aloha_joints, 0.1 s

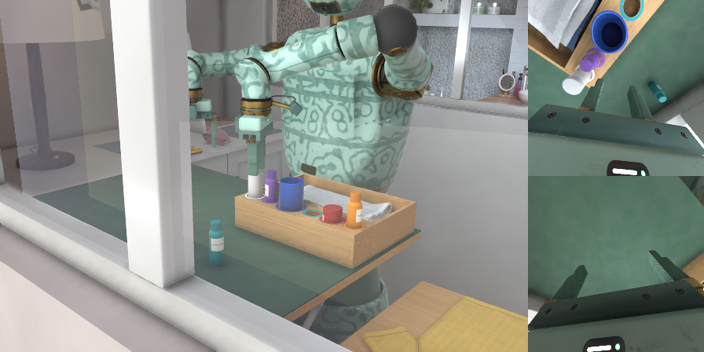R joints 88 51 -80 121 127 -118 54, 404 -209 150, 0 0 -100, -82 57 0, 110. L joints 124 31 -122 104 135 -83 31, 463 151 176, -1 -1 -100, 82 58 -1, 44. Torso joints 348. Base. Camera 1199 1058 517, -61 -73 -30, -77 64 1
[2.171, 0.545, -2.125, 1.814, 2.357, -1.442, 0.541, 0.40, 1.534, 0.895, -1.390, 2.119, 2.221, -2.059, 0.938, 1.00, 0.348, 0.000, 0.000, 0.000]

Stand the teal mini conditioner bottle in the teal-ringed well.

[2.099, 0.524, -2.100, 1.642, 2.368, -1.492, 0.395, 0.43, 1.534, 0.895, -1.390, 2.118, 2.221, -2.059, 0.937, 1.00, 0.348, 0.000, 0.000, 0.000]
